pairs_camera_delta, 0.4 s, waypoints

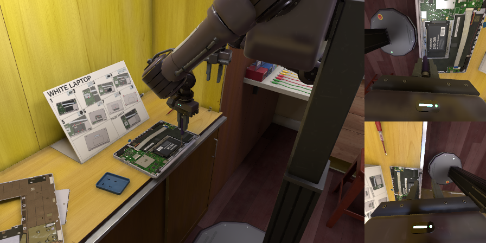R 126 -174 1133, -5 84 54, 92 25 -29, 32. L 2 18 1133, -5 84 54, -77 -37 52, 15. Base. Camera 1501, 5 -84 -54

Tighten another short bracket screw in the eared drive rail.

R: position x=+0 y=+0 z=+0 | L: position x=+0 y=+0 z=+1 rotation rx=+2.2 ry=-39.1 rz=-24.6 grip=-15 | base forward=+0 left=+0 turn_left=+0.0
